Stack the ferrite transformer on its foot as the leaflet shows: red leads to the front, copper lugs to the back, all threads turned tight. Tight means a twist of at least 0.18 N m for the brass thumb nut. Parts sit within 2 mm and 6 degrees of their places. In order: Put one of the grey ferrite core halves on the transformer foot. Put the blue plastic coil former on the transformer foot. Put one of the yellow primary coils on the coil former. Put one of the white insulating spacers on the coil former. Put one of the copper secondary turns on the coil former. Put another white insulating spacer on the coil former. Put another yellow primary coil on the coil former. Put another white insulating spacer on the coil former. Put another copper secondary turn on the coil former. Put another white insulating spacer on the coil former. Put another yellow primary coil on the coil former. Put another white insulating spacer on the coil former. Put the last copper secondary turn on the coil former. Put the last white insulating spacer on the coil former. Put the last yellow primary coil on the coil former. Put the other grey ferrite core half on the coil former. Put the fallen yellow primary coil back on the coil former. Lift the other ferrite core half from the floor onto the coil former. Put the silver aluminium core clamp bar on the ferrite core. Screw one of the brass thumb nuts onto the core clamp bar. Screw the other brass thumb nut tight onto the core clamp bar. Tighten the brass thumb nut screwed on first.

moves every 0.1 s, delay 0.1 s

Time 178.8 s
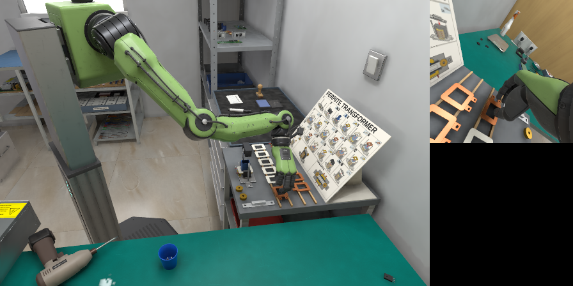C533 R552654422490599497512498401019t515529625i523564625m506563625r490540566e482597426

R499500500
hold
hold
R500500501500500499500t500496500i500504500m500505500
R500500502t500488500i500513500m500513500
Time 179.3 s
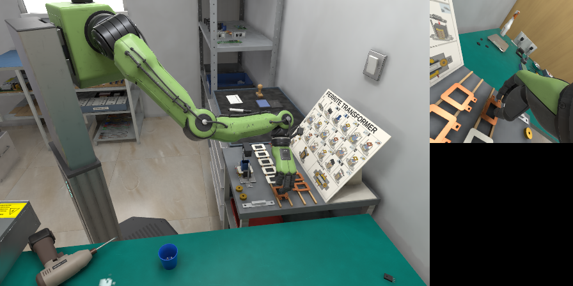C533 R551654422490599497512498401019t515529625i523564625m506564625r490540566e482597426

Rt500480500i500520500m500521500
R500500501t500480500i500520500m500520500
hold
hold
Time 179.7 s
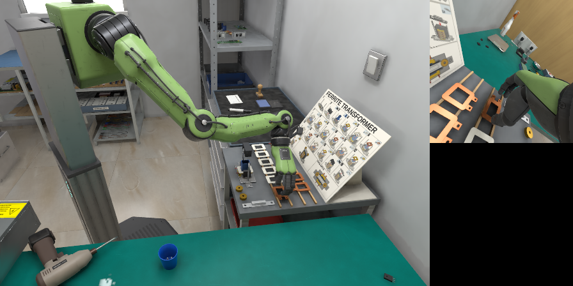C533 R552654422491600497512498401062t515509625i524586626m506586625r490540566e482597426

hold
hold
R499506500500500496500
R498513499500500493500
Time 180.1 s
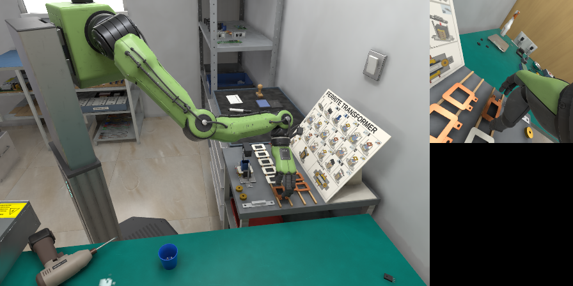C533 R552655422492600497512498401069t515505625i524588625m506589625r490540566e481598426

R498515498501500493500
R499513499501500493500
R499510501501500493500
R498506501501500494500
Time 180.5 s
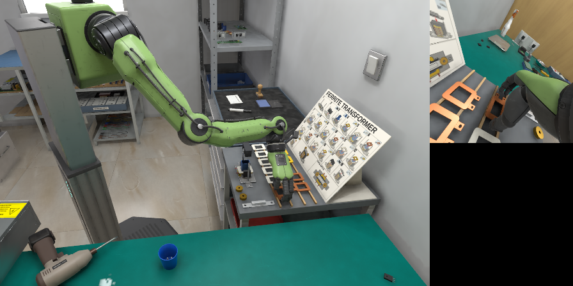C533 R551661421503600498512498401069t515505625i524588625m506589625r490540566e477600423

hold
R500501500
hold
hold
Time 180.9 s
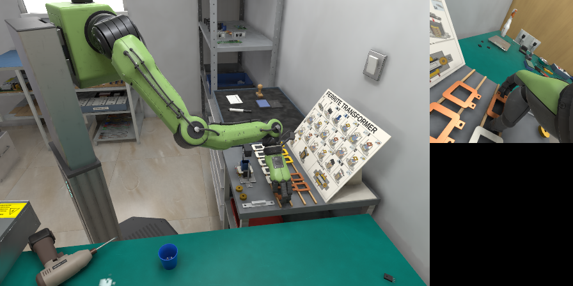C533 R551662422507600499512498401069t515505625i524588625m506589625r490540566e476601422

Rt500502500i500496500m500496500
Rt500503500i500495500m500495500
Ri500495500m500495500
Rt500503500i500495500m500495500
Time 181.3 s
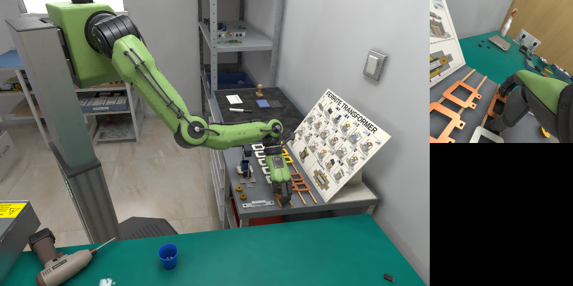C533 R551662422507600499512498401063t515507625i524585625m506585625r490540566e476601422

Rt500498500i500495500m500495500
Rt500502500i500499500m500499500
Rt501508500i500499500m500499500r500501498
Rt501514499i500498499m500498499r500500497
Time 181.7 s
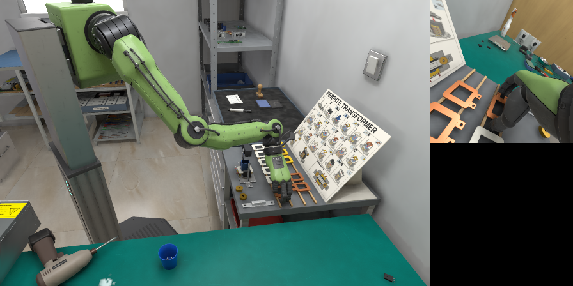C533 R551662422507600499512498401062t515505625i524582625m506582625r490540565e476601422

Rt501512500i500496500m500496499r500500497
Rt500511500i499493500m500493499r500500497
Ri499492500m500492499r500500497
Rt500511499r500500497
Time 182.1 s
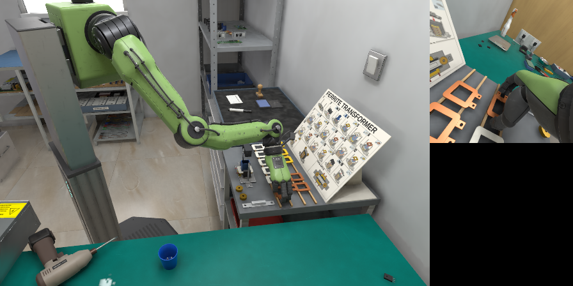C533 R551662422507600499512498401060t515508625i524583625m506583625r490540561e476601422

Rt500512499r500501497
Rm500494499r500499501
Rr500499501
hold
Rr500499501
hold
Rr500499501
hold
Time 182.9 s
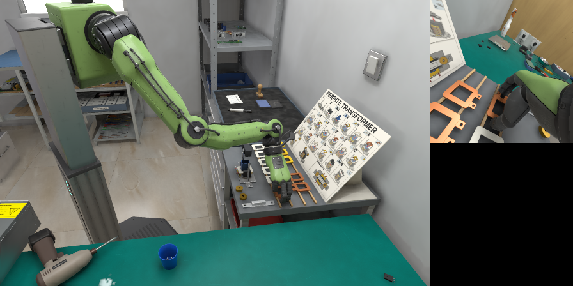C533 R551662422507600499512498401060t515508624i523582625m506582625r490538561e476601422

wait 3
R499491502499498500500
R498483506498496501500
R494479518499491503500
R490480531500485505500
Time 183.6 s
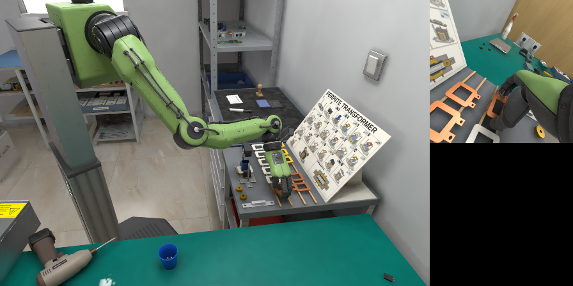C533 R550656425505600498519497402060t515508624i523582625m506582625r490538561e475601421

R487483538501480507500
R486487540502477508500
R487490539502476508500
R489490537502476507500
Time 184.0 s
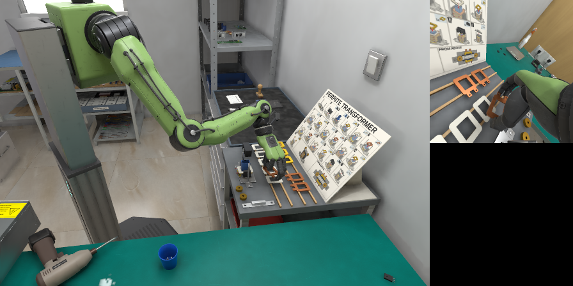C533 R544650441494600500550503413060t515508624i523582625m506582625r490538561e472604422

R489490537502476506500
R489490537502476506500
R488491537502476505500
R488490537502475504500
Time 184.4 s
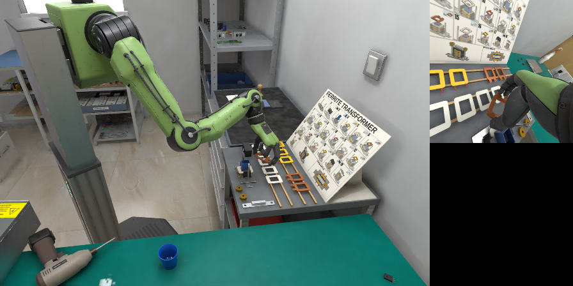C533 R539645457486599499577510437060t515508624i523582625m506582625r490538561e469607426

R487490539502475503500
R486489540502476503500
R485489542503477503500
R486489541504479502500
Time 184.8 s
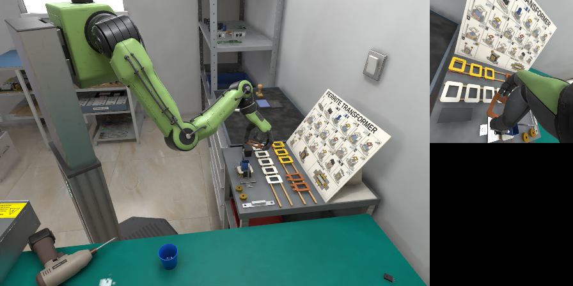C533 R533641473483598496594515469060t515508624i523582625m506582625r490538561e466611434

R488491534503485501500
R491494524503490501500
R495498513
R499499505
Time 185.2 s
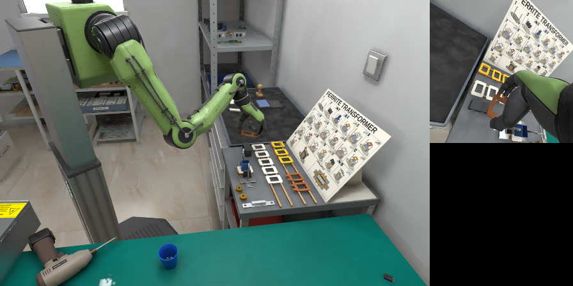C533 R529638484482598497597517486060t515508624i523582625m506582625r490538561e464613440

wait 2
R499500501500500500500
hold
R500500500 B500500497
B500500487
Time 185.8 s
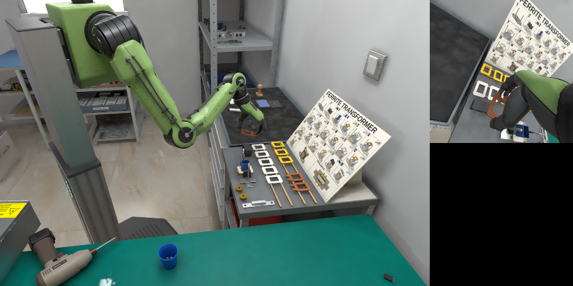C533 R529638484482598497597518486060t515508624i523582625m506582625r490538561e464613440

B500500472
R500500499 B500500458
R499500498 B500500446
B500500437
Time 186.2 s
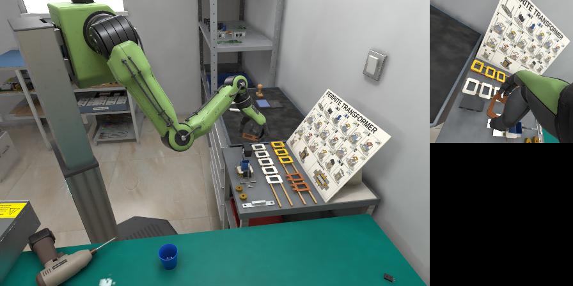C533 R530638470481598499596518477060t515508624i523582625m506582625r490538561e460613431

B500500430
R500499500 B500500427
B500500427
B500500430
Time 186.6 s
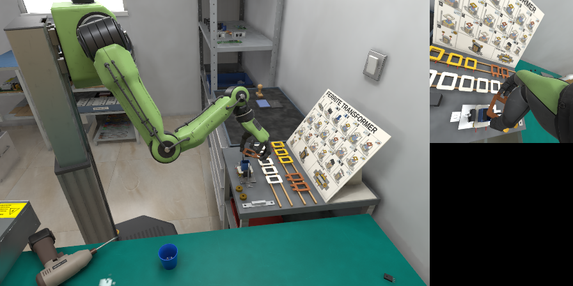C533 R527638440482598502589518457060t515508624i523582625m506582625r490538561e450613415

B500500435
B500500444
B500500455
R500500501 B500500468
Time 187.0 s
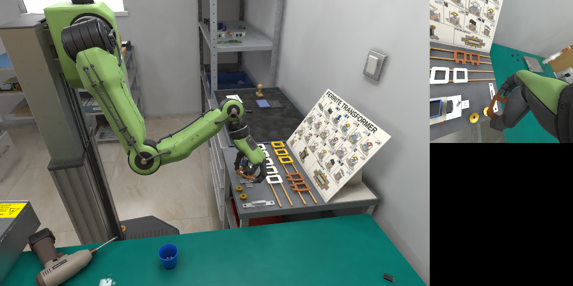C533 R519638414482598506579518441060t515508624i523582625m506582625r490538561e440613405

B500500482
hold
R501499501
hold
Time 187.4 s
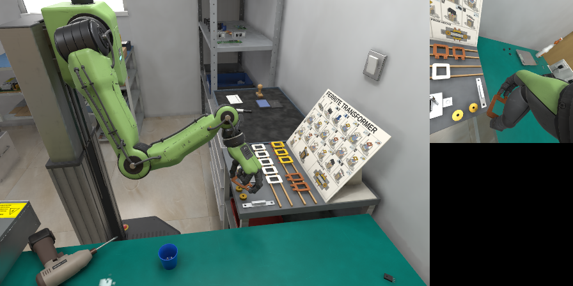C533 R516638408483598507576518438060t515508624i523582625m506582625r490538561e438613403

R500500500
hold
hold
hold
R502500508501497500500
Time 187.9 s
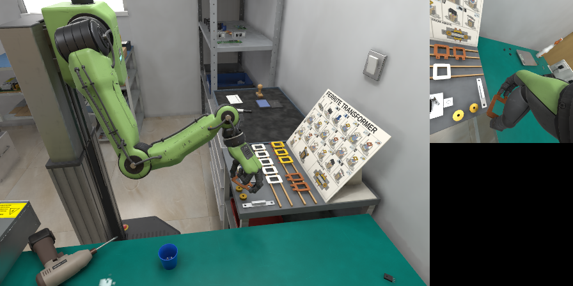C533 R516638408483598507576518438060t515508624i523582625m506582625r490538561e438613403

R503499517502494500500
R505499527503489499500
R507498534503484498500
R507498538502480497500
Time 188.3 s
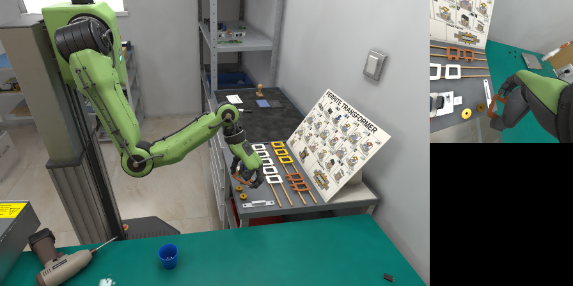C533 R518638417483598508584519449060t515508624i523582625m506582625r490538561e439615410

R507499540502478495500
R507500541501478494500
R506500541501478493500
R506501542500478492500
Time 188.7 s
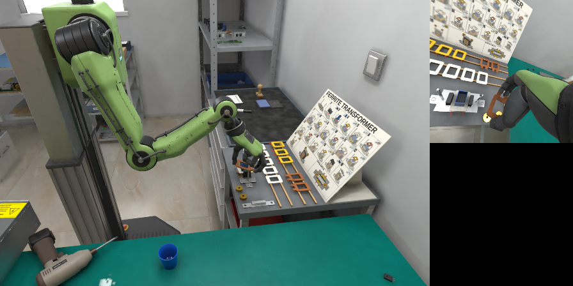C533 R521637431487599505596514475060t515508624i523582625m506582625r490538561e438617419

R506504543500479492500
R505513537500482492500
R504520527500487493500
R501520515500492495500
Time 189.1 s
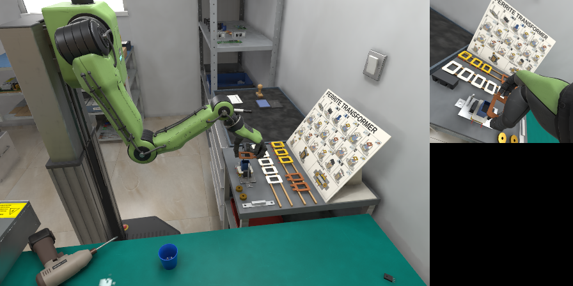C533 R524641449498600502600502508060t515508624i523582625m506582625r490538561e433619432

R500514505
R500508501500499499500
R500504500
hold
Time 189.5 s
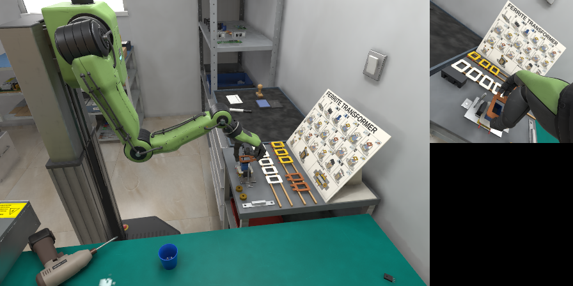C533 R525646452502600502599498513060t515508624i523582625m506582625r490538561e431620433

hold
R500500500
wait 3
R500500499
R500501498500500499500
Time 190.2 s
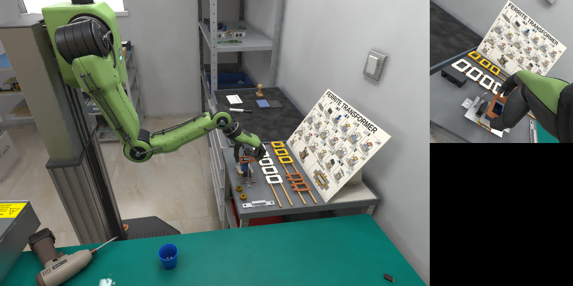C533 R525647452502600502599498513060t515508624i523582625m506582625r490538561e431620433

R500502498
R500502499
R500501500500500500500
R500501500
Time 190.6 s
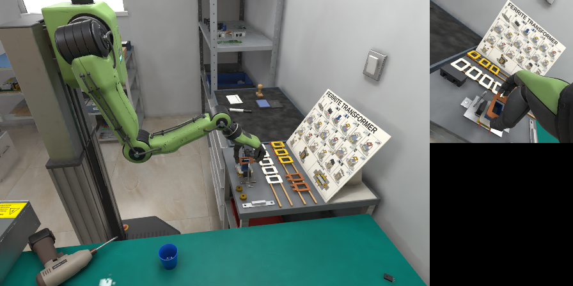C533 R525648451503600501599497513060t515508624i523582625m506582625r490538561e430620433

hold
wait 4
R500501500
R500503500
R500505500
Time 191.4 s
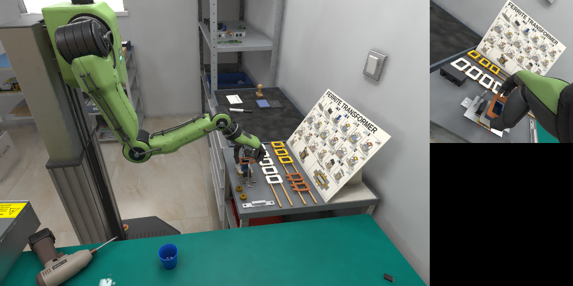C533 R525648451503600501599497513060t515508624i523582625m506582625r490538561e430620433

R500508500
R500512500
R500515500
R499515500
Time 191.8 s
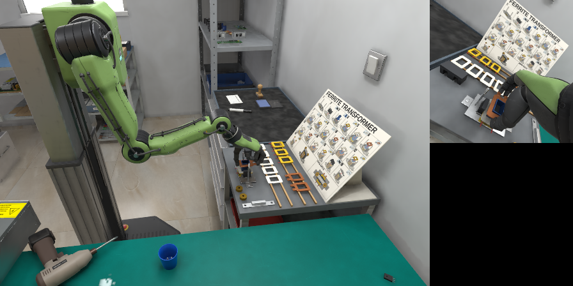C533 R525653451502600501599497513060t515508624i523582625m506582625r490538561e429620433

R499513500
R499508500
hold
hold
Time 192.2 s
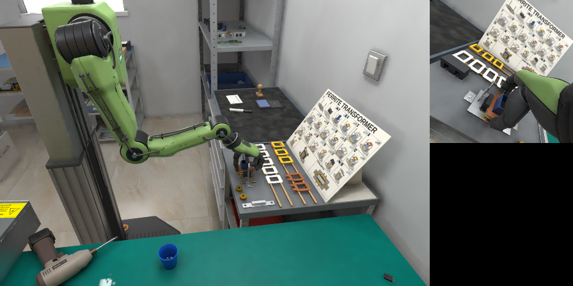C533 R524657451503600501599497513060t515508624i523582625m506582625r490538561e428620432

Rt500506500i500497500m500497500
Rt500499500i500499500m500499500
Rt500498500i500502500m500501500
Rt500497500i500503500m500503500
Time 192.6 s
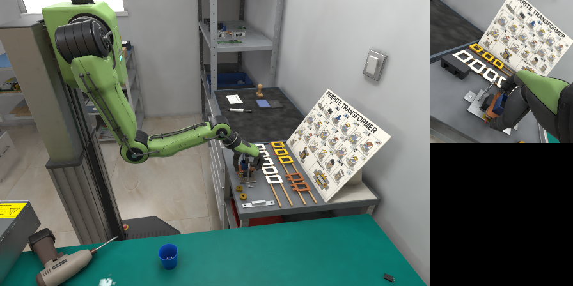C533 R525657451502600501599497513062t515506624i523583626m506583626r490538561e428620432

Rt500497500i500504500m500504500
Rt500495500i500507500m500507500r500500501
Rt500498500r500501503
Rr500501504
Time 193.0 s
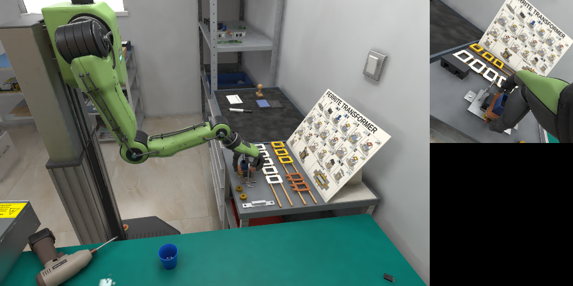C533 R524657451502600501599497513072t515502624i524589626m506589626r490538562e428620432

R501496500r500501503
R501488500r500501502
R502479501
R503470502499499500500
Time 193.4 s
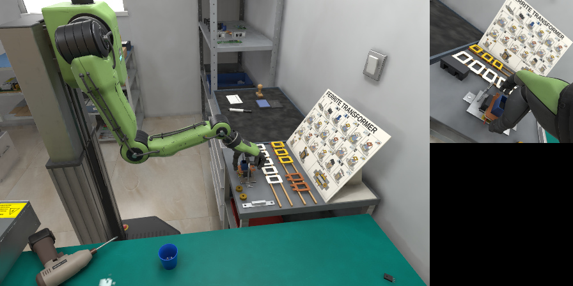C533 R525654451503600501599497513074t515502624i524591626m506591626r490540566e430620433

R513470504499498501500
R528477508498497500500
R540489511498496500500
R544501512498496500500
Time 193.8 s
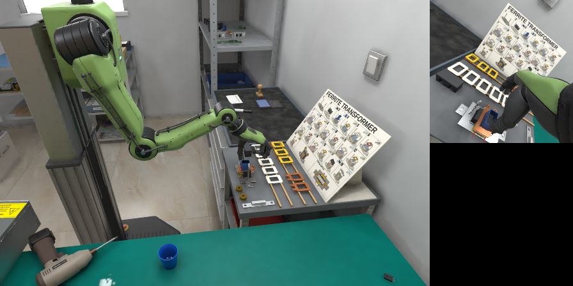C533 R533643453503600500599498516074t515502624i524591626m506591626r490540566e442616436

R541512511498496500500
R534521509498496499500
R523523506
R510522503499499499500
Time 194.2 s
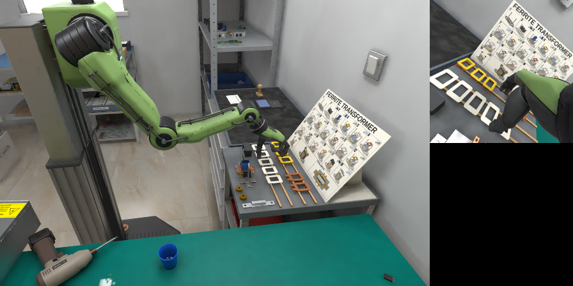C533 R549649457502600497598499522074t515502624i524591626m506591626r490540566e454609439

R503516501
hold
hold
R499501500500500500500
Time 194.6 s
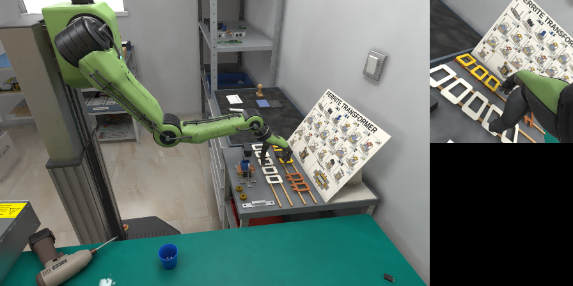C533 R551654458503600496597498523074t515502624i524591626m506591626r490540566e455608439

hold
hold
B500500499
B500500489
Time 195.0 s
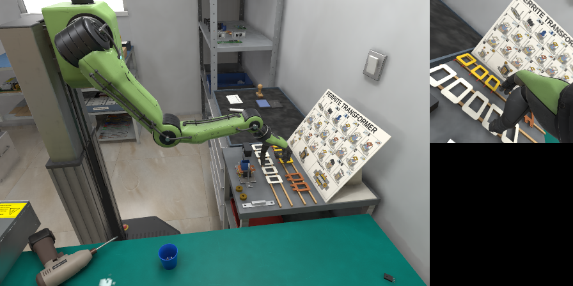C533 R551654458503600496597498523074t515502624i524591626m506591626r490540566e455609439

B500500473
R500499498 B500500462
B500500464
B500500478
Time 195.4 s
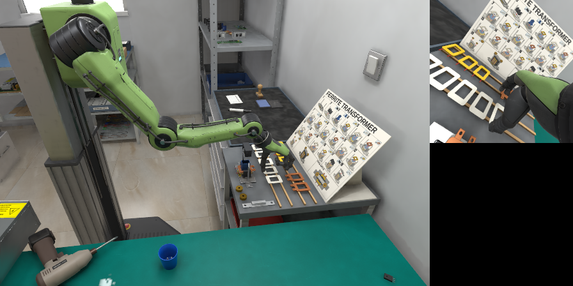C533 R549654442502600496599498514074t515502624i524591626m506591626r490540566e452609432

R500500502
hold
hold
hold
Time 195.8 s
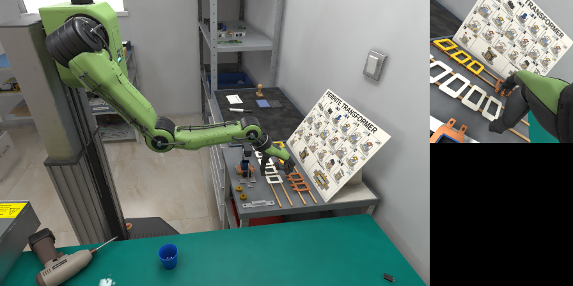C533 R549654441502600496599498512074t515502624i524591626m506591626r490540566e451609431

R500500499
hold
hold
R500501501t500505500i500496500m500495500
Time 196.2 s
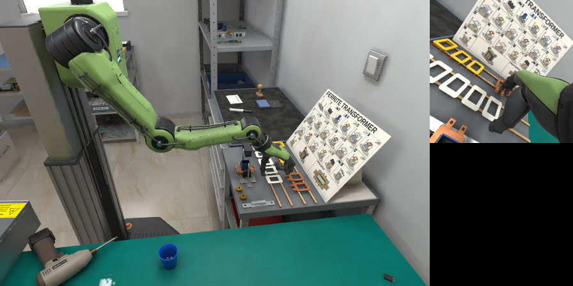C533 R549654441502600496599498512074t515502624i523591626m506591626r490540566e451609431

hold
R500501500t500505500i500496500m500495500
R500501500t500501500i501500500m500499500
Rt501508500i500496500m500496499r500500499
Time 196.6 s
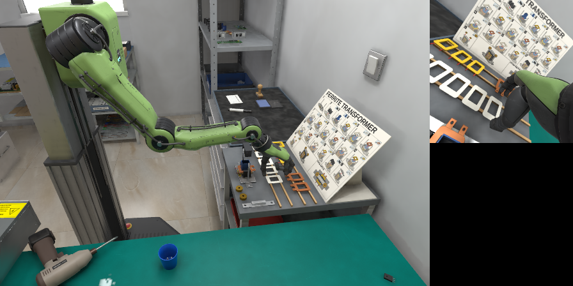C533 R549655441502600496599498513064t515507624i524587626m506586626r490540566e451609431

Rt500502500i500497500m500499500r500501500
Rt500509500i499496500m500495500r500500499
Rt500498500i500500499m500501500r500500501
R500501500i500501500
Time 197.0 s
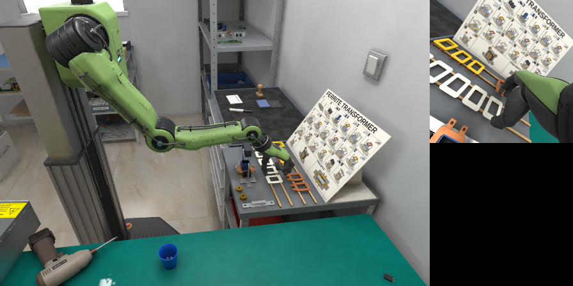C533 R549655441502600496599498513054t515514624i523583625m506582625r490540565e451608431

R500508500
R499514500
R499516499
R500515499
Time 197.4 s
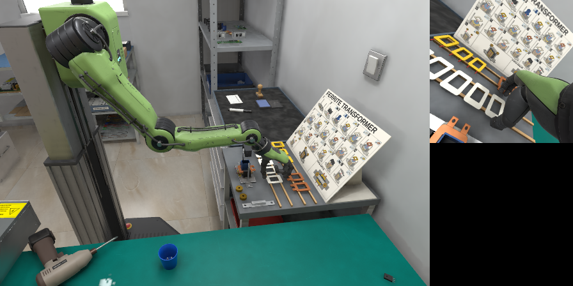C533 R549660441502600496599498512060t515510624i524585626m506585625r490540566e451609431

R500509500
hold
hold
Rt500504500i500496500m500496500
Rt500505500m500495500
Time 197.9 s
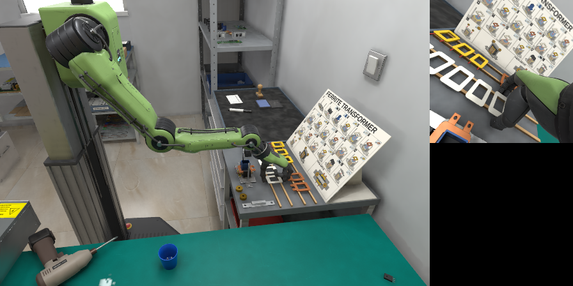C533 R549662440502600496599498512060t515510624i524585626m506584625r490540566e451609431

Rt500505500i500496500m500495500
Rt500499500i500495500m500499500
Rt500499500i500499500m500501500
Rt500505500i500499500m500498500r500500499
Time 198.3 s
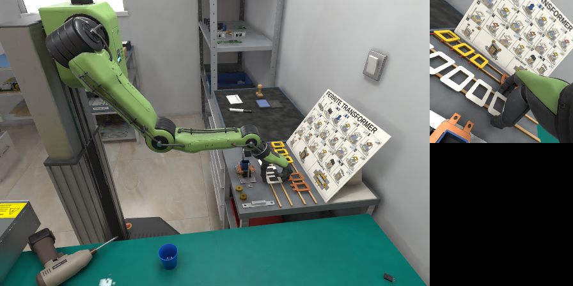C533 R549662440502600496599498512054t515511624i524580626m506581625r490540566e451609431

Rt501511499i500498499m500496499r500500497
hold
Ri500495499m500495499r500500497
Rt500508499r500500497
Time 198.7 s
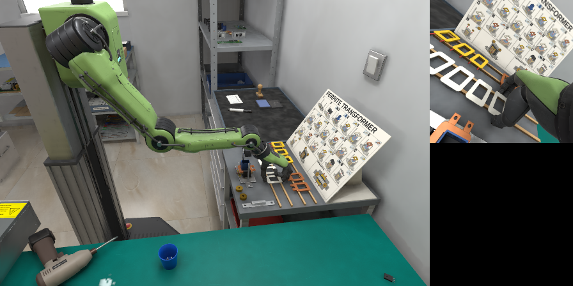C533 R549662441502600496599498512052t515514624i524581625m506581625r490540564e451609431

Rr500500497
Ri499495500r500500497
hold
Rr500499500
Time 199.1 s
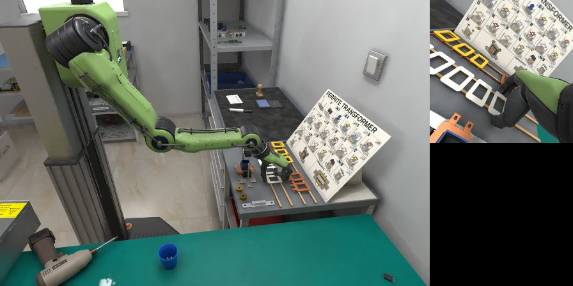C533 R549662441502600496599498512052t515513624i524580625m506580625r490540560e451609431

Ri500496500
Rt500509499
Rr500499501
hold
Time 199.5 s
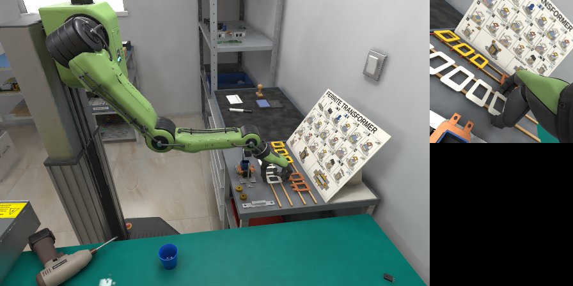C533 R549662440502600496599498512052t515513624i524580625m506580625r490539561e451609431

hold
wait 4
R499491499
R496482497500501500500
R490475492501503500500
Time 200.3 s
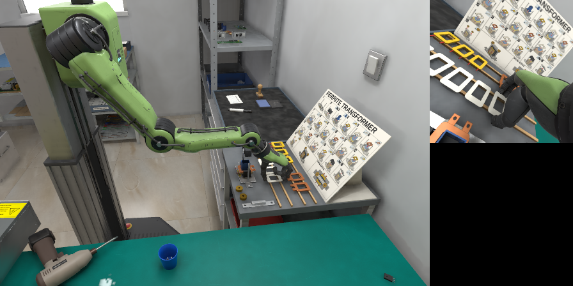C533 R548658440502600496599498512052t515513624i524580625m506580625r490539561e450609431

R484472488501505501500
R484475487501504501500
R487481490500503501500
R493490495
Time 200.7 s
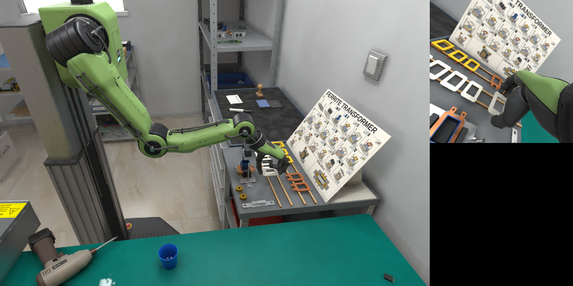C533 R542647435502600497600498506052t515513624i524580625m506580625r490539561e445612428

hold
hold
hold
hold
B500500504
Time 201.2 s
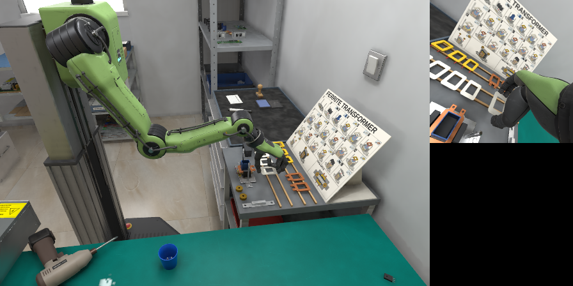C533 R541647435501600497600499506052t515513624i524580625m506580625r490539561e445612428

B500500517
B500500536
R501500502 B500500552
B500500561
